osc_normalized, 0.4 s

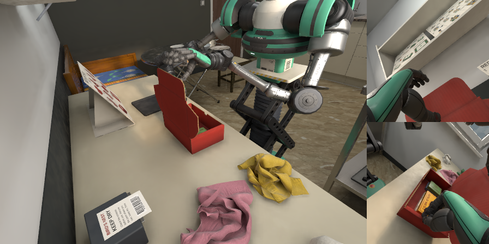R 465 -127 888, 1 0 -100, 3 100 0, 0, tips 14 42 124, 21 51 126, 4 50 124, -12 50 122, -27 52 109. L 535 -27 1089, 89 -5 -45, -45 2 -89, 78, tips 15 0 124, 21 -93 125, 4 -93 125, -13 -94 121, -27 -95 107. Base. Camera 857 562 1298, -42 -73 -54, -84 54 -8

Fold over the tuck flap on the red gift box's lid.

[0.000, 0.000, -0.027, 0.000, 0.000, 0.000, 1.00, 0.000, 0.000, 0.000, -0.001, 0.020, 0.007, 0.000, 0.000, 0.000, 0.000, 0.027, 0.000, -0.001, 0.027, 0.000, 0.000, 0.000, 0.000, 0.000, 0.000, 0.000, -0.62, 0.000, 0.000, 0.000, 0.000, 0.000, 0.000, 0.000, 0.000, 0.000, 0.000, 0.000, 0.000, 0.000, 0.000, 0.000, 0.000, 0.000, 0.000]
